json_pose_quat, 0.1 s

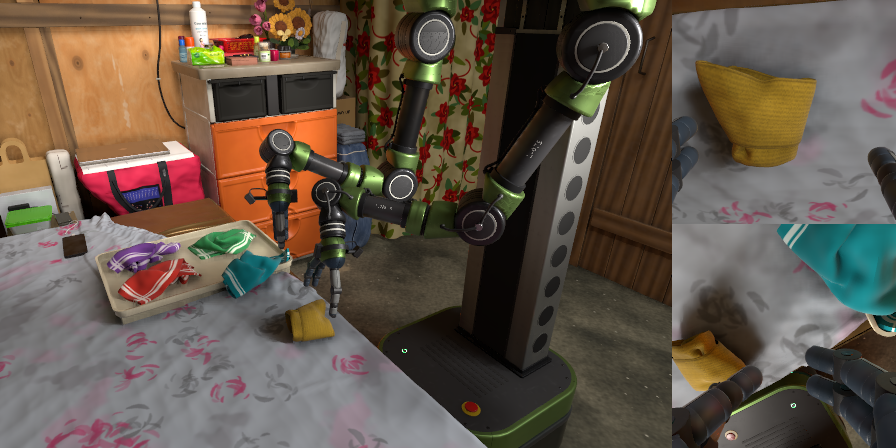R 471 -282 661, 1 0 -100, -42 -91 0, 30, tips 0 -24 146, 12 24 147, -12 23 147. L 455 -104 581, 23 -4 -97, 14 99 -1, 122, tips 0 70 146, 12 -69 147, -12 -69 146. Base. Camera 919 709 1192, -48 -77 -41, -85 53 0
{"right": {"position": [0.471, -0.282, 0.661], "rotation": [0.000, -0.977, 0.215, -0.003], "gripper": 0.030, "thumb": [0.000, -0.024, 0.146], "index": [0.012, 0.024, 0.147], "middle": [-0.012, 0.023, 0.147]}, "left": {"position": [0.455, -0.104, 0.581], "rotation": [0.116, 0.069, 0.991, -0.011], "gripper": 0.122, "thumb": [0.000, 0.070, 0.146], "index": [0.012, -0.069, 0.147], "middle": [-0.012, -0.069, 0.146]}, "base": [0.000, 0.000, 0.000]}

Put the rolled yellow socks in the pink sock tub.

{"right": {"index": [0.012, 0.023, 0.147]}, "left": {"position": [0.461, -0.124, 0.559], "rotation": [0.121, 0.034, 0.992, -0.015]}}
